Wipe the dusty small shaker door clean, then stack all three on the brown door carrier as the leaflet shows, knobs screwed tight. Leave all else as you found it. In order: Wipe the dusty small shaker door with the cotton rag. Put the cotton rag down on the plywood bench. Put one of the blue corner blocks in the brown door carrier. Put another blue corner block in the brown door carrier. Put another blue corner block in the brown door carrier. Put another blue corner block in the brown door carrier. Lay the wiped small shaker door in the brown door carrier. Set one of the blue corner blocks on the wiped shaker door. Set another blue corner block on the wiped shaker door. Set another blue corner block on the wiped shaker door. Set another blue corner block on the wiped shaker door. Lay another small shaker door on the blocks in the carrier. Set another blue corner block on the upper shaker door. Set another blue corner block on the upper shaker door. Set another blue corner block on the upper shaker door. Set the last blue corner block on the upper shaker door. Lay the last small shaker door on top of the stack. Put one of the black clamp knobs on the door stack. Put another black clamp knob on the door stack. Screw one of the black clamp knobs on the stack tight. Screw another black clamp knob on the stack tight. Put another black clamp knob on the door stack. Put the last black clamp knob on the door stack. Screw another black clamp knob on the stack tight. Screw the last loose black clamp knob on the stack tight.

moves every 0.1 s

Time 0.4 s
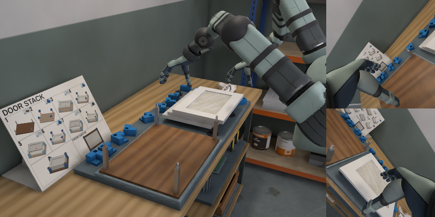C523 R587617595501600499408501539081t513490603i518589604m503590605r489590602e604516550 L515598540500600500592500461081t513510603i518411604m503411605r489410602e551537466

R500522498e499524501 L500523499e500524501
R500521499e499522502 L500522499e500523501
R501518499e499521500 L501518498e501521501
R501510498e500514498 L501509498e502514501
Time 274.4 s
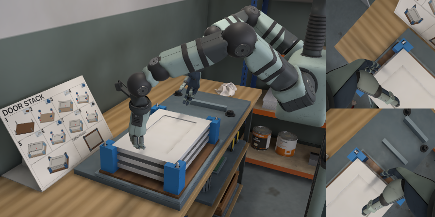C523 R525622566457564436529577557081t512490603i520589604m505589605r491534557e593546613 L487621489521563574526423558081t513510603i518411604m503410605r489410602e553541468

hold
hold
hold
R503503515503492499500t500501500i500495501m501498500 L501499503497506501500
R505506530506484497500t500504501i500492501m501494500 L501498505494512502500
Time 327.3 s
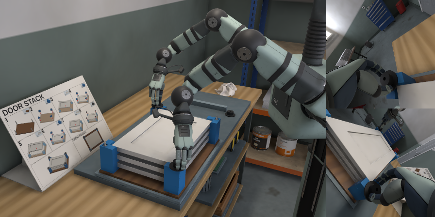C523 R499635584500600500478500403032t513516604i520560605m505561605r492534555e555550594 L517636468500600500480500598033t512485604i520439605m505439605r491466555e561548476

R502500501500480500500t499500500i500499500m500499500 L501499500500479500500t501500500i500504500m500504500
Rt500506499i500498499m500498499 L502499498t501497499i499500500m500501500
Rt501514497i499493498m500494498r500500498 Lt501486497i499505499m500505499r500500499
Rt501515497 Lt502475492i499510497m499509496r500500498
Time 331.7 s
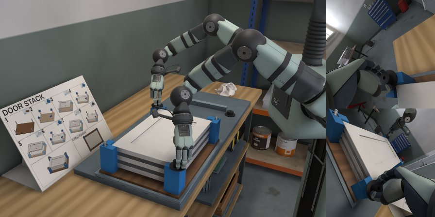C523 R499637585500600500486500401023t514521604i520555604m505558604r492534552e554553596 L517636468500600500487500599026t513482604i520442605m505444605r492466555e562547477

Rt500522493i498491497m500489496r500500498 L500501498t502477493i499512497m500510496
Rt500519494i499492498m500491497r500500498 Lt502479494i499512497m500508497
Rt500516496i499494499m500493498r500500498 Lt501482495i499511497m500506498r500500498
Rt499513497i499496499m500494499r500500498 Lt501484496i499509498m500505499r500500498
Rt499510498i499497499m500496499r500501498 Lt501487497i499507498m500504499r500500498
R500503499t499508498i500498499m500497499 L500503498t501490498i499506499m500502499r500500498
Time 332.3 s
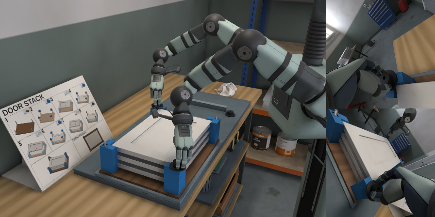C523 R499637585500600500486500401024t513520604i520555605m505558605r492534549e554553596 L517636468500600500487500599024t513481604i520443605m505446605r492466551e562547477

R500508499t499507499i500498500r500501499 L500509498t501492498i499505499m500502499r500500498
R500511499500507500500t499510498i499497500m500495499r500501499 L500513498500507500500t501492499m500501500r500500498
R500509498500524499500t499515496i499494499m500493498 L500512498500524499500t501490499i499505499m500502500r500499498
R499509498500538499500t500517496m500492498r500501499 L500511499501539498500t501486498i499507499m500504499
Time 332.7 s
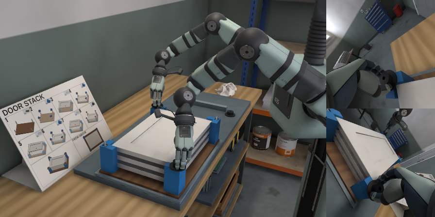C523 R500638584499600500471500404024t512520604i520554605m505559605r492535548e555551594 L517636468498600500502500600025t514482604i520443605m505446604r492466548e562545475

R499510499500544499500t502517496 L500511499500545498500t500482496i499509498m500506498
R499510500500546500500t503516496i499495498 L500511500500546498500r499499499
R499510501499546500500i499495499 L500511501500546498500t498484496i500508498m500504498
R499511502499546499500t504515497m500493498 L500511502500546498500t497485497r500499499
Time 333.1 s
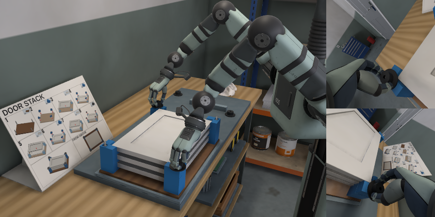C523 R499638584499600501424500434024t510520604i520554605m505559605r492536547e560539586 L518636467499600500555501583023t517481604i519443605m505449604r491465547e568536468

R499511502499546499500 L500511503500547498500t496487497m500502499
R500511502499545500500t504514497i499496499 L500511504501546498500i500508499
R500511502499545500500t505513498 L501511504501546498500t495489498
R500511503499539499500t507512498i499497499m499493498 L502511505500540498500m500501500
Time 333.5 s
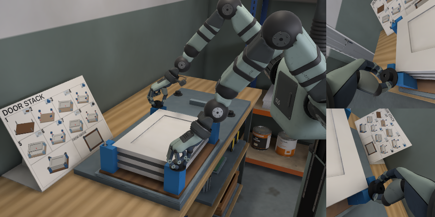C523 R499638583499600500400499494023t506521603i520553605m506560605r492536547e561533573 L517636466498600500595502532021t519479604i518441605m505450603r492464547e573531450

R501511504499523499500 L502511507500523498500
R502511505t510510499 Lt497493499i501508499m500499501
Ri499499500 Lt496494499m500498501
Rm499493499 Lt496495499i502507499
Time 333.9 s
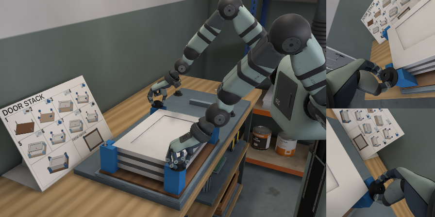C523 R499638583499600500402499521022t503522603i520552604m506560605r492536547e561533568 L517636465497600500600503506019t517478604i517441605m505450604r492464547e574531444

R503507505t506506500m499496500 L504508508t498497499i501504499m500499500
R503499505t501501500i500499500m500499500 L504501508t500499500i500501500m500501500
R503493505500494499500t500499500i500500499m500501500 L504496508500495498500t501500500i500499500e501498504
R503493506500474500500 L504496507500475499500t501500500m500500499e496499527
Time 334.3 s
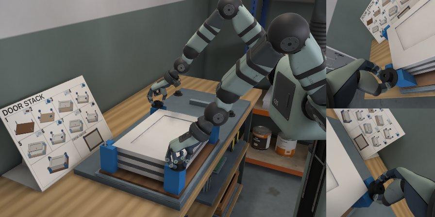C523 R499638583501600500402501520024t504520603i520553605m506561605r492536547e563531569 L517636466499600500600501507022t516479604i517441605m505449604r492464547e575531445

R504495505500457500500t499500499i500500499 L504496506500458499500t501500500m500500499
R504498505500449500500t499500500i499500500m500501500 L503497506499449500500t501501500i500499500m500500499
R502500503500445500500t499497500i499502500m500504500 L501498503499445501500t501503500i500497500m500499499
R502500500500444500500t504495501i499507500m500505500r500499503 L501500501500444501500t499507500i501494500m500494499r500501504
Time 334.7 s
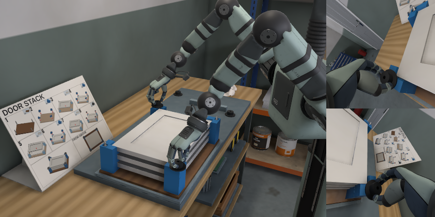C523 R499636585501600500413501450029t503519603i520558605m506563605r492536547e563536586 L517635468500600500571500571028t517481604i517438605m505443605r492464547e570533465

R503500499500443500500t507496501i499508500m499504500r500498505 L501500499500443501500t497507500i502495500m501491499r500502505
R502500498500443500500t507497501m499501500r500498506 L501500499499443500500t497504500i502499500m501491500r500502507
R502500499501450500500t506503501i500498500m499497500r500499506 L501501499499450500500t497497500i502502500m500502501r500501506
R502501500501469500500t504506500m500495500 L501502500500470500500t498494500i501505500m500504501
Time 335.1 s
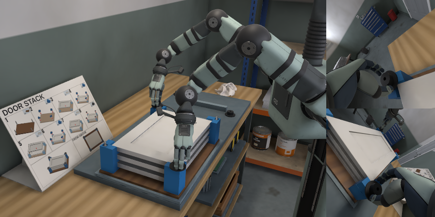C523 R499636584500600500477500403038t510515604i519564605m505566605r492534553e555550595 L517635468500600500496500600039t514486604i520434606m505435605r492466554e563545476

R502501500m500495500 L501502499500490500500i500505500
Rt501502500i500496500m500495500 Lt500496500i500506500m500505500
Rt501499500i500496500m500495500 Lt500501500i500506500m500504500
Rt501502500i500500501m500499500 Lt500493499i500503499m500503499r500500499
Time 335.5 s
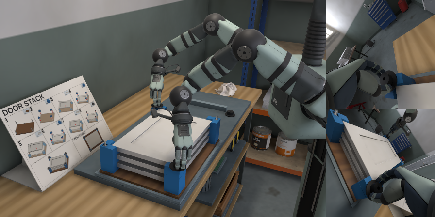C523 R499637585500600500486500401029t512518604i520560605m505560605r492534555e555553596 L517635468500600500487500599030t513483604i520440606m505441605r492466556e562546477

Rt501514497i500496499m500495498r500500498 Lt501483496i499506498m500506497r500500498
Rt501518496i499495499m500494498 Lt501480495i499506498m500506497r500500497
Rt501513497i500496499m500496498r500500497 Lt502479494i499507498m500507497
R502503497t501513497m500494498 L501504497t502479494i499509498r500500498
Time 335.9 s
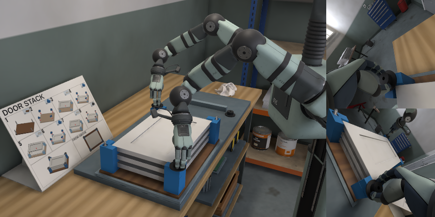C523 R499637585500600500486500401026t513520604i520558605m505560605r492534553e555553596 L517636468500600500488500599025t512480604i520442605m505444604r492466553e562547477

R501510497t501514496i499496499r500500498 L501511497t503478493i499511497m499509497r500500498
R501513497500511500500t501518494i499494498m500492497r500500498 L501514497500511500500t503474492i499512497m499510497r500500498
R500511498500528499500t502522493i499493498m500491497r500500498 L501513498501528499500t503473491r500500498
R500510498500539499500t504526491i499491497m499489496r500500498 L500512498501539498500r500500498
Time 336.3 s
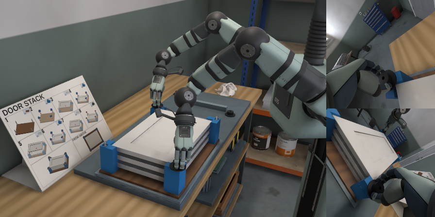C523 R500638585499600500468500405024t509521603i520555604m506559604r492534551e555550594 L517636468498600500506500600023t516480604i520443605m505446603r492466551e563544475

R499510499499543499500t506526491m499488496r500500498 L499511498500543498500t500474491r500500498
R498510500499543499500t509528491i498491498m499486496r500500498 L499511499500544498500
R497511501499543499500t511527491r500501498 L499511500500544498500t494476493i499510497m501506498r500499498
R497511502500544499500t512525492i498494498m499487496 L499511501500544498500
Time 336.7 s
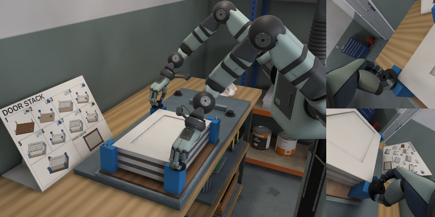C523 R500638583499600499419499441021t500522602i520552604m506559604r492534548e560539588 L517636467499600500563501578020t528479603i519443604m504450603r492466548e568536468

R497511503500544499500t513522494i499496499m498488497 L499511502500544498500t488480495i500509498m501502499
R498511504500533499500t514519496i499499500m498490498r500501499 L499511503500533498500t486483496i500509498m501501499r500499499
R499511505500517499500t515516498m498492499 L499511504500517498500t484486497i501508499m501499500
Rt516514498i499502500 Lt483489499i501506500m501497501
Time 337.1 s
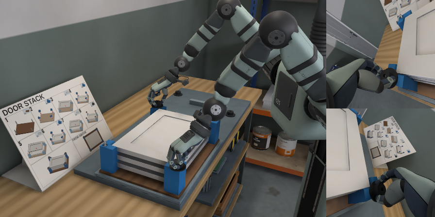C523 R499638583498600500402498480020t497522601i519550603m507559604r492535547e562535580 L517636466498600500590502544017t532477602i518442604m505452602r492465547e571532459

Rt516513499m498493499r500501500 Lt483490499r500499500
R499511506t513511499i500502500m498494499 Lt487491499i501506499
R499505505t506505500i500499500m499496499 L499506505t496496500i501503500m500499501
R500497504t498500500i500497500m501499500r500499500 L499498505t501500500i500500499m500501500r500501500
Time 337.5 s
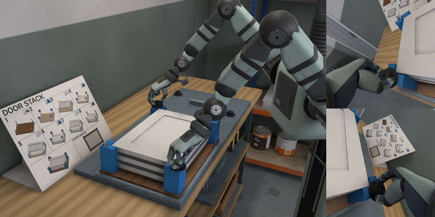C523 R499638583499600500402499481022t499523602i520554604m507560604r492536547e562534580 L517636466498600500590501544019t530478603i518442604m505450603r492464547e572532458

R500492504t498499500i499498500m501500500 L499493506i500499500m500500499
R502490504i499499500 L501492505t501499499m500500499
R504487503t500500499i499499499m500501500 L503488504t501499499i500499500
R504485501t500499499i500499499m500502500 L504485502t500501499i500498500m500501499
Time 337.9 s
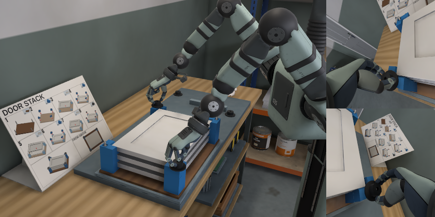C523 R499636584500600500402500482025t497521602i520556605m508560604r492535547e565531579 L516635467500600500590500543023t531479603i518441604m505446604r492465547e574529458

R503488500t501494500i500503499m500506500r500500501 L503487502t498506500i500494500m500497499r500500501
R502494499t508490502i500511501m499510501r500499504 Lt491510502i501490501m500488501r500501504
Rt511491503i500512502r500498505 Lt489510502i501490501m501486502r500502505
Rt511494502i500509501m498505500r500499505 Lt489506502i501494501m501489502r500502505
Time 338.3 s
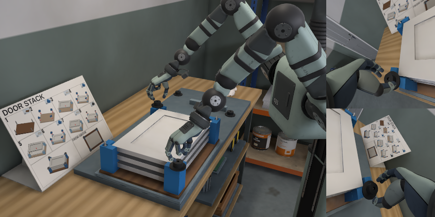C523 R500632585500600500401500483038t501514603i520561604m507568605r492534549e567530579 L517630468500600500591500542037t526486604i518433605m505440604r492465549e576528457

R500500499t508497501i500505500m499501500r500500504 L501500499t490503501i501499500r500500505
Rm499499500r500500503 Lt493501500i501501500
Rt503500500m500498500r500500502 Lt495500500i501502500m500499500
L502499500r500500501
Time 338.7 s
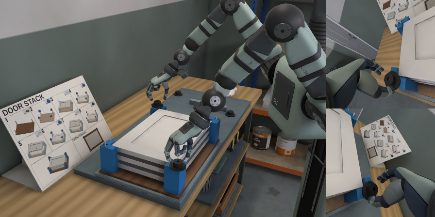C523 R499632585500600500402500483047t511510604i520568605m506570605r492534555e567530579 L517630468500600500591500542046t514490605i520430605m506432605r492466555e576528457

L502499500
hold
hold
R493496494500499500500 L500497485500503500500
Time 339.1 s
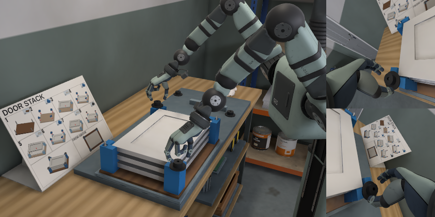C523 R499632585500600500402500483046t512510604i520568605m506569605r492534555e567530579 L517630468500600500591500542046t513490605i520431606m506432605r492466555e577527457

R483492487500497500500 L499495470500506500500
R474488480500496500500 L498493456500509500500
R468487476500496500500 L497491449501512500500
R464486474501495500500 L497490446501513500500
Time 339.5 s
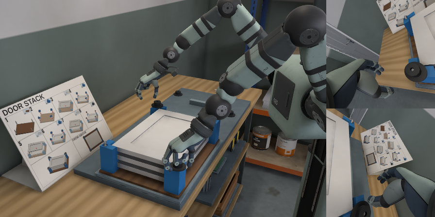C523 R488628577501600500403500478046t512510604i520568605m506569605r492534555e563532575 L516627451500600500595500530046t513490605i520431606m505432605r492466555e582526439

R464487475501495500500 L498490446500512500500
R464488475500495501500 L498490446500513501500
R464491476499495501500 L497490447500513501500
R465497477500495501500 L497490447499512500500
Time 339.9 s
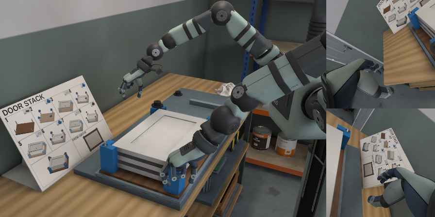C523 R473623566500600500405500470046t512510604i520568605m506569605r492534555e556538570 L516623428500600501599500512046t513490605i520431606m505432605r492466555e594530418

R469504479500495500500 L497490450499512500500
R481512487 L497492461500510500500
R492515496500499501500 L499494473500507500500e506510485
R499510500 L501496486
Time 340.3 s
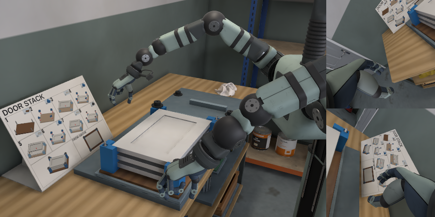C523 R463628559501600501406501466046t512510604i520568605m506569605r492534555e550547568 L515620410500600501600500497046t513490605i520431606m505432605r492466555e601534409

hold
L501498501
hold
hold
